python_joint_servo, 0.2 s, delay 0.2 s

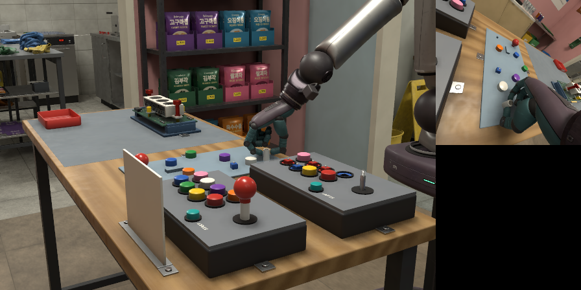R joints 22 11 14 118 -39 19 49, 503 -83 9, 0 0 -100, 92 -40 0, 7, tips 18 31 106, 18 62 108, 7 43 74, -10 40 66, -21 39 60. Torso joints 506. Camera 1038 922 363, -36 -89 -28, -92 38 -1
arm.servo_j([0.377, 0.195, 0.244, 2.067, -0.684, 0.323, 0.849])
arm.gripper.move(0.007)
arm.move_thumb(0.018, 0.031, 0.106)
arm.move_index(0.018, 0.062, 0.108)
arm.move_middle(0.007, 0.043, 0.074)
arm.move_ring(-0.010, 0.040, 0.066)
arm.move_little(-0.021, 0.039, 0.060)
torso.move(0.506)

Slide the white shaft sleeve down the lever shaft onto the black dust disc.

arm.servo_j([0.358, 0.209, 0.226, 2.072, -0.722, 0.307, 0.890])
arm.gripper.move(0.005)
arm.move_thumb(0.017, 0.033, 0.106)
arm.move_index(0.018, 0.060, 0.108)
arm.move_middle(0.007, 0.044, 0.074)
arm.move_ring(-0.010, 0.040, 0.067)
arm.move_little(-0.021, 0.039, 0.059)
